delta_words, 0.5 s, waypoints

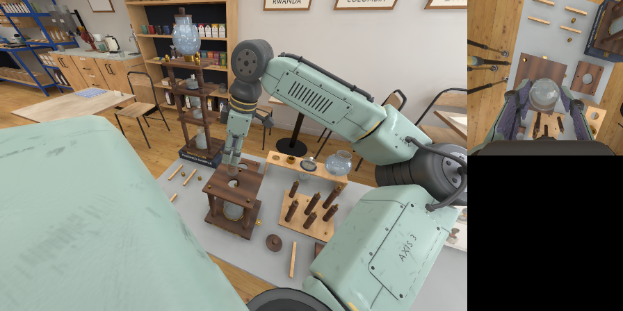R -5 306 356, -18 98 2, 14 0 99, 52. Base. Head 48 42. Camera 615, 0 67 75, 100 0 0

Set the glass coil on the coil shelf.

R right 3 down 9 near 29 tipaway 0 close 4 B500500500 E499500
